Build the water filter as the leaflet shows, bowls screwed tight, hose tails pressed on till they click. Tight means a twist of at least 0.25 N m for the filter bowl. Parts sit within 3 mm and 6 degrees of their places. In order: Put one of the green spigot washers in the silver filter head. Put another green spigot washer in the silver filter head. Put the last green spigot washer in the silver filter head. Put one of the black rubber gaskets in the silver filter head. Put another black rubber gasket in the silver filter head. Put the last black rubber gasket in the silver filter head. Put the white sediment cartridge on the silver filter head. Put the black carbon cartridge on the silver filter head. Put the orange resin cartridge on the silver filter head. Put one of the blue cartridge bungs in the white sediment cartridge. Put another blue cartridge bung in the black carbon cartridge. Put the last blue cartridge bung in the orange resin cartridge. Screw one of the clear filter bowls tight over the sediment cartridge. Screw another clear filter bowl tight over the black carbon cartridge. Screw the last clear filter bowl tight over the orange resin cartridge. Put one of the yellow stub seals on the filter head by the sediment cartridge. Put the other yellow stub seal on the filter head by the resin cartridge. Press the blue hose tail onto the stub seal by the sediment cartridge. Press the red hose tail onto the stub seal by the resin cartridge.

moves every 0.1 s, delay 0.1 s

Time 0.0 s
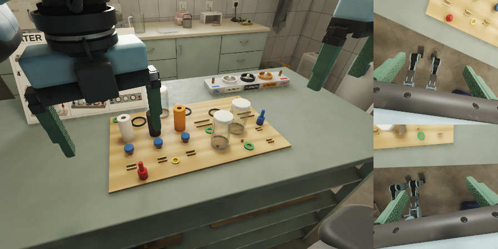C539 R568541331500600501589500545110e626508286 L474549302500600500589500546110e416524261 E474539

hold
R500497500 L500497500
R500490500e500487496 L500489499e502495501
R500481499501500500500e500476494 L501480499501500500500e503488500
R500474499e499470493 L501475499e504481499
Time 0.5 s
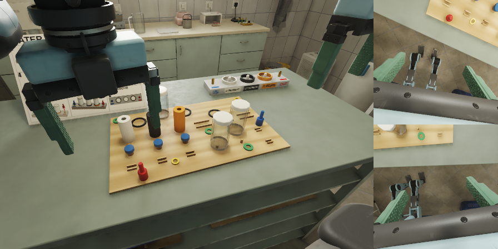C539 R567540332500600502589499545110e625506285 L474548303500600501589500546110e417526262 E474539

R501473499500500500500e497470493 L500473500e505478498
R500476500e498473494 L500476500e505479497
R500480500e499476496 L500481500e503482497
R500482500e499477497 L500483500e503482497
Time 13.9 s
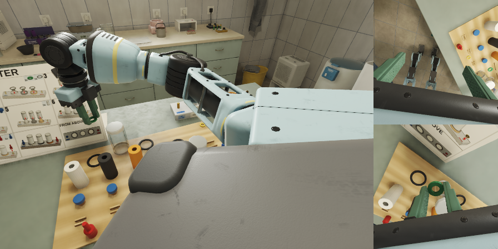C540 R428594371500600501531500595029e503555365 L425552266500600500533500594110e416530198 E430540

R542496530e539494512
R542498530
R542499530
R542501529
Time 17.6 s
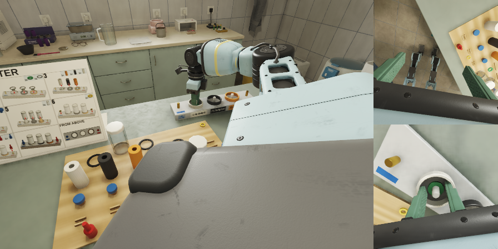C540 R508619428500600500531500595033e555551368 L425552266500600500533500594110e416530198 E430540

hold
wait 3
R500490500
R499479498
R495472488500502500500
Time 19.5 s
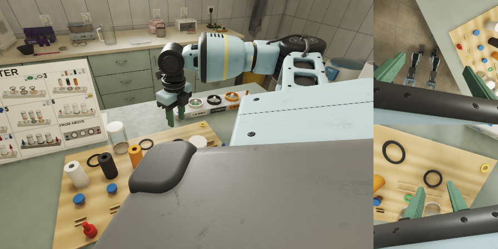C540 R488602370499600501568500574041e565545364 L426552266500600500533500594110e416530198 E430540

R481491450499511500500
R482489453499510500500
R484488457499508500500
R488489468499505500500
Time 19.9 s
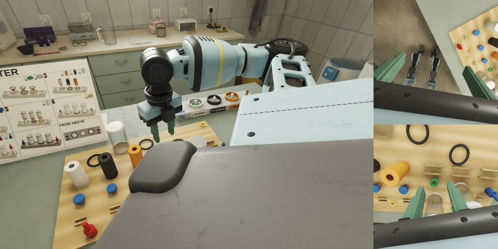C540 R481598348500600501579500562041e554549368 L426552266500600500533500594110e416530198 E430540

R493492479
R497496490
R499499497
hold
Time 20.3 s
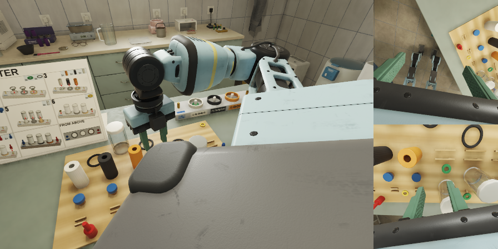C540 R479595340500600500580500560041e549550369 L426552266500600500533500594110e416530198 E430540

hold
B496500500
B485500499
B470499499
B456498499
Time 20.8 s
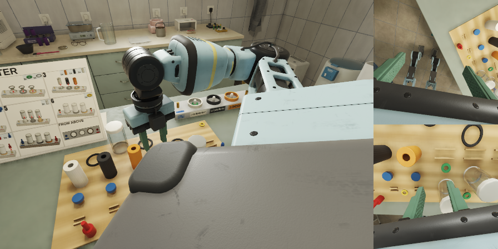C540 R479595340500600500580500560041e553550368 L426552266501600500533500594110e419530197 E430540

B447497499
B445497499
B448497499
B457498499
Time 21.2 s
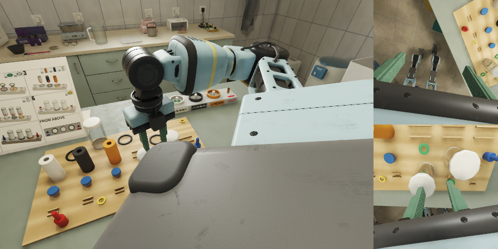C540 R478595340500600500580500560041e551550369 L425551266500600500533500594110e418530197 E430540

B470499499
B486499500
hold
hold
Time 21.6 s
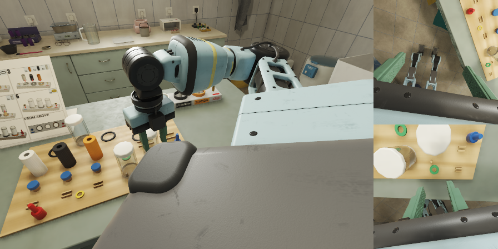C540 R478595340499600500580500560041e548550370 L425551266499600500533500595110e414530198 E430540

hold
hold
hold
hold
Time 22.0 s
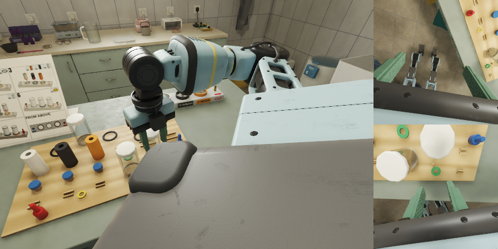C540 R479595340500600500580500560041e549550369 L425552266500600500533500595110e415530198 E430540

hold
hold
hold
R500510499
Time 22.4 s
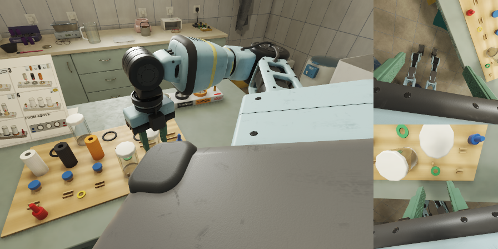C540 R479595340500600500580500560041e549550369 L426552266500600500533500594110e416530198 E430540

R500521499
R500531499
R501536499
R500530499
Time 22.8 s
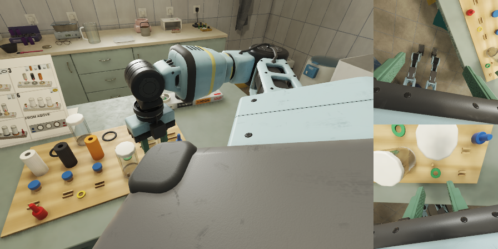C540 R479606340500600500580500560041e550552369 L426552266500600500533500594110e416530198 E430540

R500520499
R500511499
hold
R500500500500499500500
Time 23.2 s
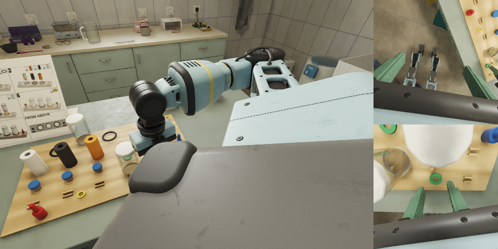C540 R479613339500600500580500560041e549553369 L426552266500600500533500594110e416530198 E430540

hold
hold
R500508500
R501517499
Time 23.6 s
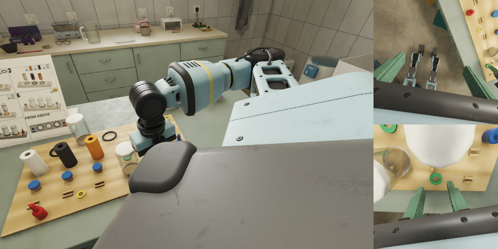C540 R478614339500600500580500560041e549553369 L426552266500600500533500594110e416530198 E430540

R502522499501500500500
R501523499
R500519500
R500513500
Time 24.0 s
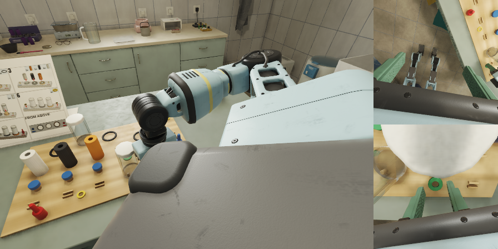C540 R479623339500600500580500560041e548555369 L426552266500600500533500594110e416530198 E430540

R500506500
R501502500
hold
R500500500500500500483
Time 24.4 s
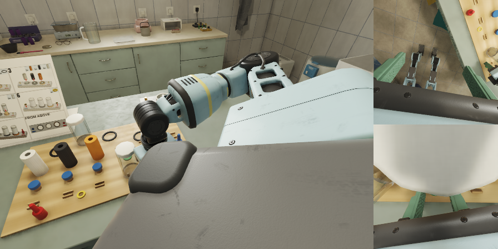C540 R479626339500600500580500560041e548556369 L426552266500600500533500594110e416530198 E430540

hold
hold
hold
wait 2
R500491500
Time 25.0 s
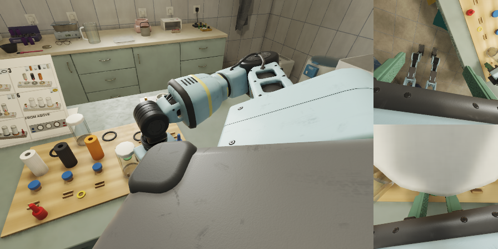C540 R479626339500600500580500560029e548556369 L426552266500600500533500594110e416530198 E430540

R500480500
R500467500
R499457500
R500452502
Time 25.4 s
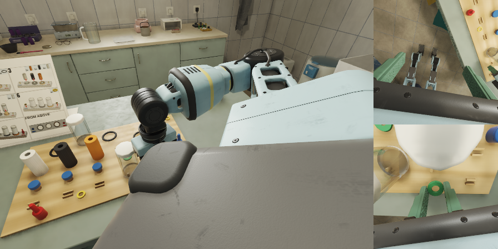C540 R479612339499600501580500560029e550552369 L426552266500600500533500594110e416530198 E430540

R501452506
R503457517
R505465530499500499500
R508478540
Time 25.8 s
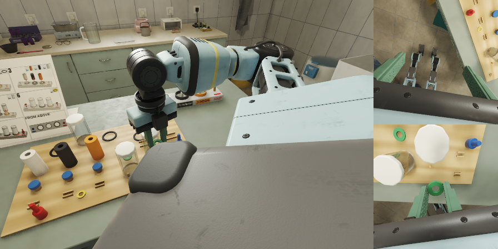C540 R480593347500600500580500560029e553548368 L426552266500600500533500594110e416530198 E430540

R509489546
R509497549
R509503550
R509507550
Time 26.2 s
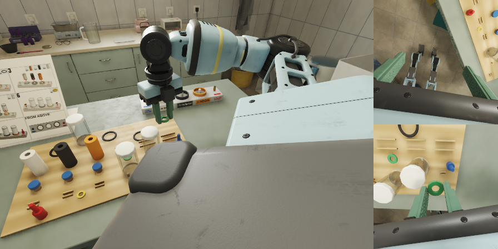C540 R484591368500600500580500561029e560545366 L426552266500600500533500594110e416530198 E430540

R509510549e504502500
R509512548
R509513548
R509515547
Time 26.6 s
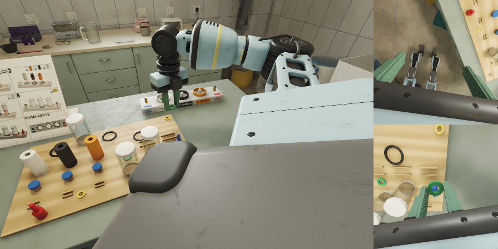C540 R487596390500600500580500560029e560546366 L425552266500600500533500594110e416530198 E430540

R508516547
R508517547
R508518546500500500500
R508518543
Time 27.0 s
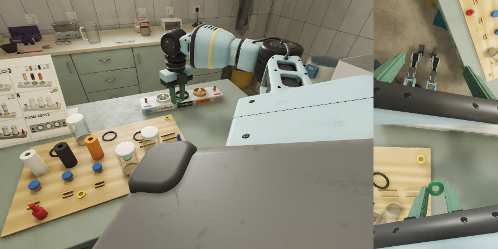C540 R491603411500600499580501560029e554549368 L425552266500600500533500594110e416530198 E430540

R507517539
R504513529
R502508519
R501504509
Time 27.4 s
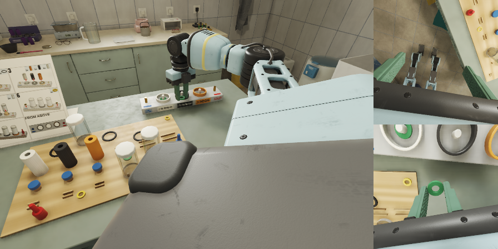C540 R493608424500600499580500560029e547553370 L425552266500600500533500594110e416530198 E430540

hold
hold
hold
hold
B502495500
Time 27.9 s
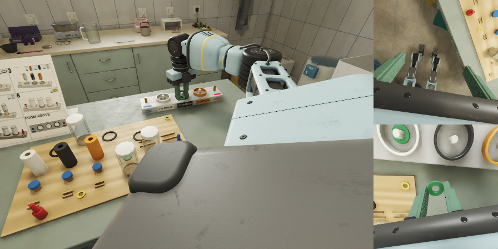C540 R493609425500600500580500560029e547553370 L425552266500600500533500594110e416530198 E430540

B506488500
B509480500
B511474501
B513471501
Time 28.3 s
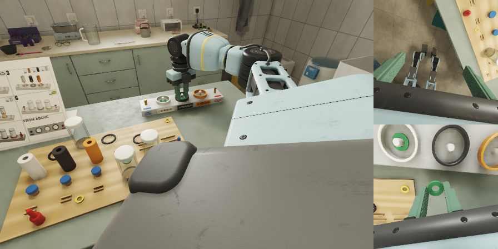C540 R493608425500600500580500560029e547553372 L426552266500600500533500594110e416530200 E430540

B513471501
B511474500
B508480500
B505488500
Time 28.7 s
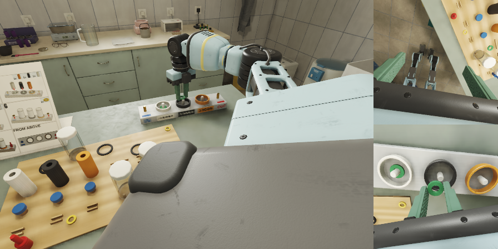C540 R493609424500600500580500560029e547553370 L426552266500600500533500594110e416530198 E430540

hold
hold
hold
hold
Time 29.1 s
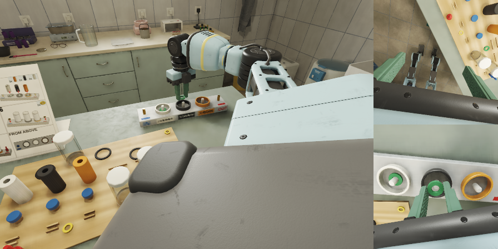C540 R493609425500600500580500560029e547553370 L425552266500600500533500594110e416530198 E430540

hold
hold
hold
R502505498
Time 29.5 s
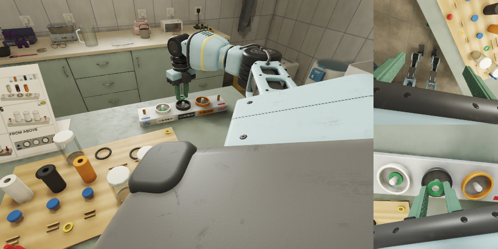C540 R493609424500600500580500560029e547553370 L425552266500600500533500594110e416530198 E430540

R504511497
R504513498
R502513499
R500513499
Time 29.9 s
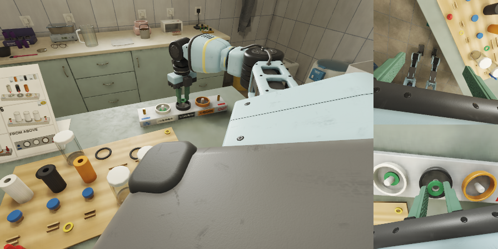C540 R494613424500600500580500560029e548553369 L425552266500600500533500594110e416530198 E430540

R500512500
R500511501
R500510501
hold
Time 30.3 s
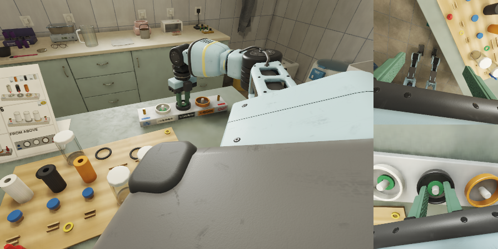C540 R494618424500600500580500560029e548554370 L425552266500600500533500594110e416530198 E430540

R500502500
hold
hold
R500501500500500500515
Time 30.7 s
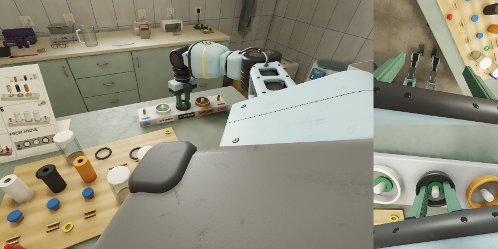C540 R494619424500600500580500560029e548554369 L425552266500600500533500594110e416530198 E430540

R500501500500500500504
hold
hold
R499500500
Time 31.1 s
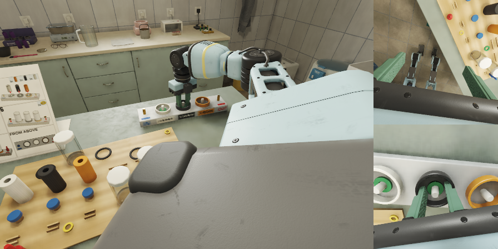C540 R494619424500600500580500560033e548554369 L425552266500600500533500594110e416530198 E430540

hold
hold
hold
R500491500
R499480499
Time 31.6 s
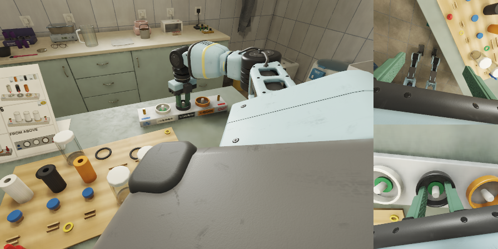C540 R494619423500600500580500560033e548554369 L425552266500600500533500594110e416530198 E430540

R495472491
R490469480500501500500
R484472470500503500500
R480479462500506500509
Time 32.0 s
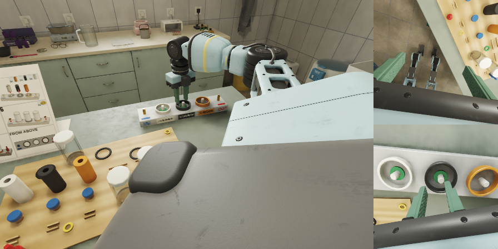C540 R491606417500600500580500559033e552550369 L425552266500600500533500594110e416530198 E430540

R478484457500507500500
R478487456500507500500
R476489456499507500500
R476491455499507500500
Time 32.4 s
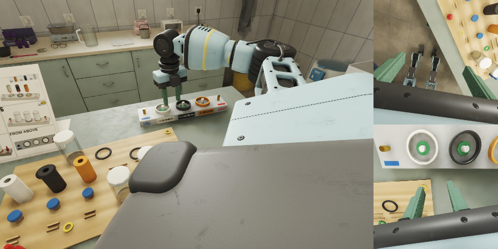C540 R482599398500600501586500551042e553549369 L425552266500600500533500594110e416530198 E430540

R476492454500507500500
R477494454500507500500
R476496455499507500500
R476498455499507500500
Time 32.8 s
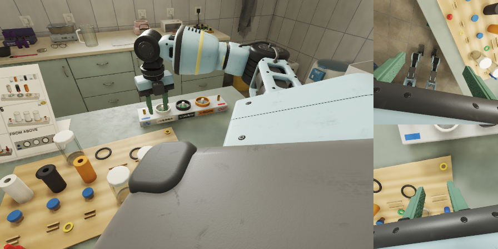C540 R472596378500600501591500541042e547552370 L425552266500600500533500594110e416530198 E430540

R476499454499507500500e476507503
R477501454500507500500e474505503
R477504455500507500500e471508502
R477508455500507500500
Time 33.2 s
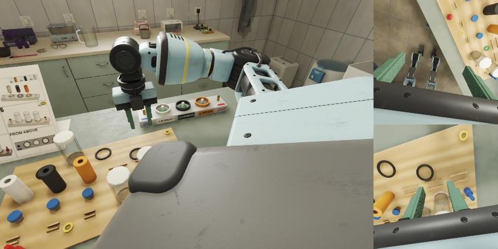C540 R462596357500600501595499531042e535555371 L426552266500600500533500594110e416530198 E430540

R477512456500507500500
R480519458499506500500
R483526466499504500500
R488531475500502500500
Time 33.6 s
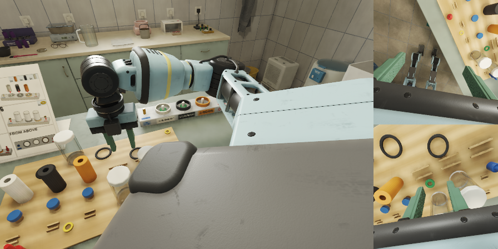C540 R453603338500600500598500522042e521562369 L426551266500600500533500594110e416530198 E430540

R493527486
R498520495
R500510500
hold
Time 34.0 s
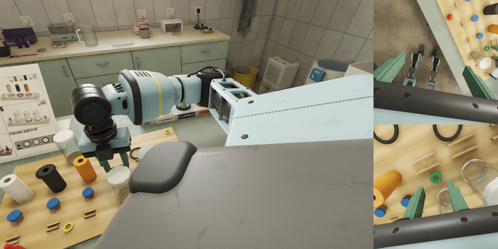C540 R451613333501600501598499521042e518566368 L426551266500600500533500594110e416530198 E430540

hold
R500508500
R500517499
R501522499
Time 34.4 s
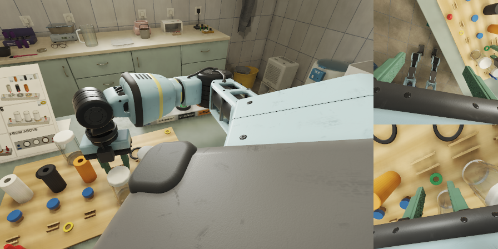C540 R451616333500600500598500521042e519567368 L426551266500600500533500594110e416530198 E430540

R501522500499499501500
R501518500
R500513500
R500507500
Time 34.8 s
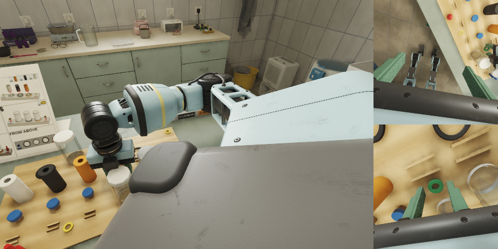C540 R451624333500600499598500521042e520570367 L426551266500600500533500594110e416530198 E430540

hold
hold
R500500500500500500483
hold
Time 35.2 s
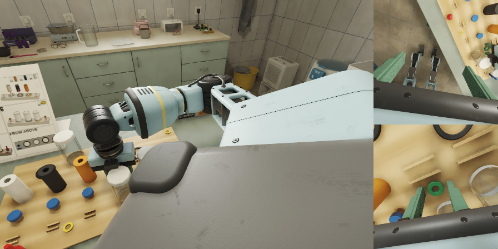C540 R451625333500600499598501522037e520570367 L426551266500600500533500594110e416530198 E430540

hold
hold
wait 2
R500490500
R500477500
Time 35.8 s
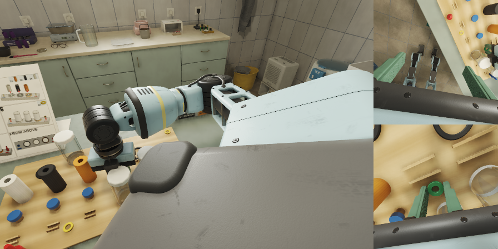C540 R451624333500600499598501522029e520570367 L426551266500600500533500594110e416530198 E430540

R499464500e497485503
R500455500
R501449502
R504450506
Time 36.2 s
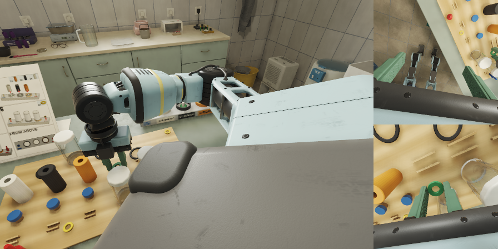C540 R451605333499600500598501521029e519563369 L426551266500600500533500594110e416530198 E430540

R513462519
R523476534
R528487542
R530494544
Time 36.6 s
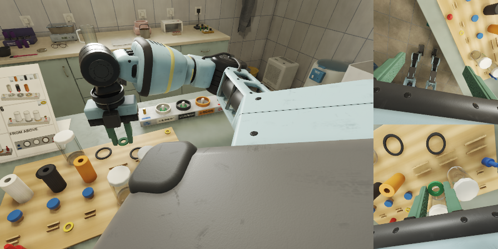C540 R459592346499600500598501522029e530556370 L426551266500600500533500594110e416530198 E430540

R530499545
R530501544
R530502544
R530503545
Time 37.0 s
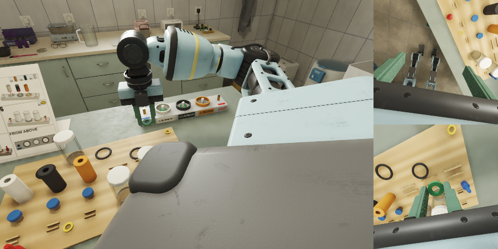C540 R472593366500600500598500522029e548551369 L426551266500600500533500594110e416530198 E430540

R530505545
R530506544
R530506543
R530506543
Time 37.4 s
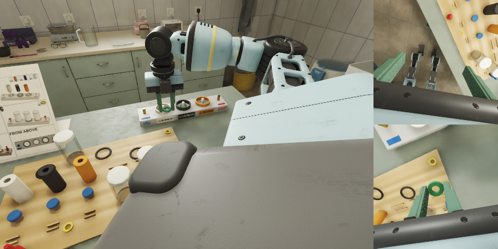C540 R485595386500600499598500522029e560545366 L426551266500600500533500594110e416530198 E430540

R530507544501501500500
R530508544e509500497
R530509543e504503499
R530510543
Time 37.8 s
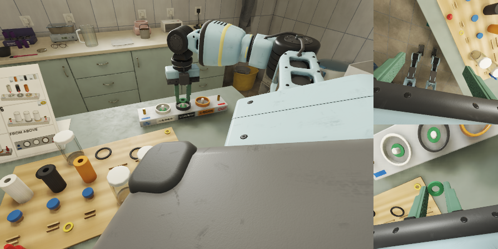C540 R498599406499600500598501521029e563545365 L425552266500600500533500594110e416530198 E430540

R530511543
R529511542
R527513540
R524514536
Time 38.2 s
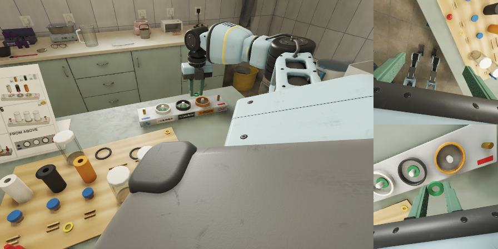C540 R511604425499600500598501521029e560546366 L425552266500600500533500594110e416530198 E430540

R517513525
R508512513
R502507505
R500502501500500499500
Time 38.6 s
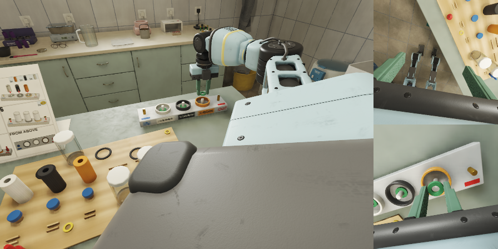C540 R516609432500600500598500521029e557548367 L425552266500600500533500594110e416530198 E430540

hold
hold
R500506497
R500512495
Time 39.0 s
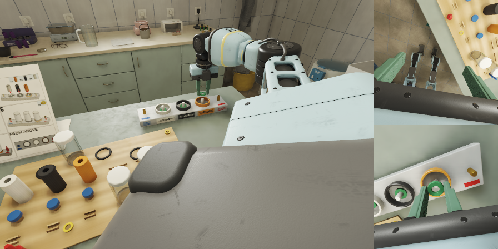C540 R516610432500600500598500521029e557548367 L425552266500600500533500594110e416530198 E430540

R500514496500499501500
R500513499
R500512500
R500512500
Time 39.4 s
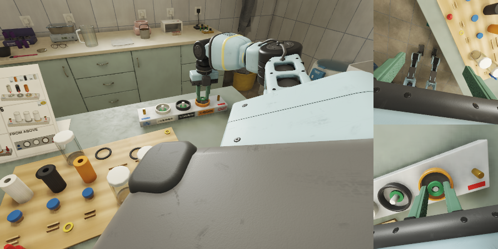C540 R516616431500600500598500522029e557549367 L425552266500600500533500594110e416530198 E430540

R500512500
R500510500
hold
hold
